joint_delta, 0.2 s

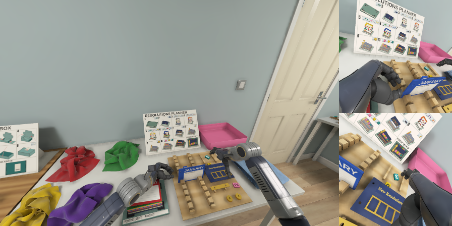R joints 69 50 -57 92 46 -79 0, 523 -397 75, 0 0 -100, 100 0 0, 96, tips 15 -36 106, 21 130 107, 4 130 108, -12 131 105, -30 123 86. L joints 26 42 -75 94 31 -40 79, 517 -112 89, 0 -83 -56, -100 0 0, 11, tips 15 -34 125, 24 -60 126, 7 -60 126, -10 -40 66, -22 -39 59. Torso joints 479. Base. Head -12 24. Camera 124 -21 615, 89 -19 -41, -21 -98 0

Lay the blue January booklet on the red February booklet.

Rt500500500i500500500m500500500r500500500l499502497 L457489514472461510527500t500500500r500500500l500500499 E500500
